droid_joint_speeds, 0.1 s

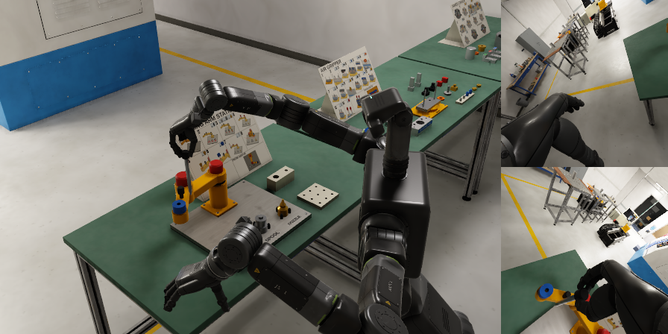R joints 109 13 -75 57 -112 89 -137, 628 -75 416, -1 0 -100, 100 -3 -1, 15, tips 15 30 124, 24 60 125, 6 60 125, -10 43 56, -22 42 51. L joints 5 99 24 100 96 -80 14, 403 479 382, 0 0 -100, -100 1 0, 96, tips 15 12 123, 21 -106 124, 4 -106 125, -13 -107 122, -28 -104 102. Torso joints 320. Base. Camera 83 1227 1234, 21 -82 -53, -97 -23 -3

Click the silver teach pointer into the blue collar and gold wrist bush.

[0.03, -0.40, -0.01, -0.62, 0.01, -0.19, -0.25, 1.00, 0.000, 0.000, 0.000, 0.000, 0.000, 0.000, 0.000, 0.000, 0.000, 0.000, 0.000, 0.000, 0.000, 0.000, 0.000, 0.00, 0.01, 0.00, 0.01, 0.00, 0.00, 0.02, 0.00, 0.000, 0.000, 0.000, 0.000, 0.000, 0.000, 0.000, 0.000, 0.000, 0.000, 0.000, 0.000, 0.000, 0.000, 0.000, 0.000, 0.000, 0.000, 0.00]
